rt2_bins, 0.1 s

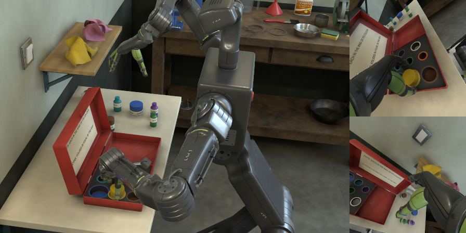R 360 -31 1194, 0 0 -100, 100 0 0, 96, tips 15 -12 123, 21 106 124, 4 106 125, -13 107 122, -28 104 102. L 330 235 891, 1 0 -100, -31 95 0, 63, tips 15 -8 125, 24 -85 126, 7 -86 126, -10 -40 64, -21 -39 58. Base. Camera -25 1432 1965, 12 -84 -53, -98 -17 5

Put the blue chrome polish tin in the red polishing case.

0 128 128 128 128 128 128 0 128 128 128 128 128 128 128 128 128 128 128 128 128 128 128 128 128 129 128 128 128 88 128 128 128 128 128 128 128 128 128 128 128 128 128 128 128 128 128 128
